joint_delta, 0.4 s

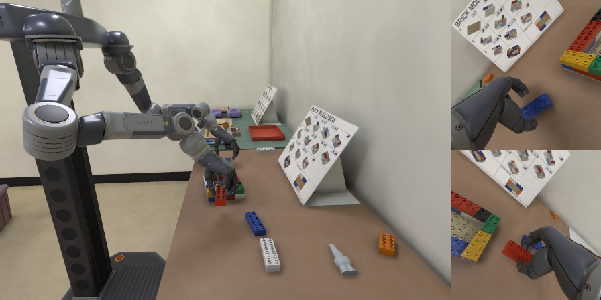R joints 63 63 -105 95 33 -54 49, 515 -244 86, -2 -3 -100, 100 2 -2, 27, tips 16 25 124, 24 67 125, 7 67 125, -10 43 56, -22 42 51. L joints 59 32 -83 90 21 -58 18, 520 181 49, 0 0 -100, -98 18 0, 59, tips 15 -10 124, 24 -83 125, 6 -83 125, -10 -40 66, -22 -39 60. Torso joints 638. Base. Camera 553 -962 465, -3 95 -32, 100 2 -3

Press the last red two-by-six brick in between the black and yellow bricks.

R375457506548432395582485t501518495i499490497m499492497r499500500l501499501 L500500500501500500500499t500500500i500500500m500500500r500499500l500500500 B500500500
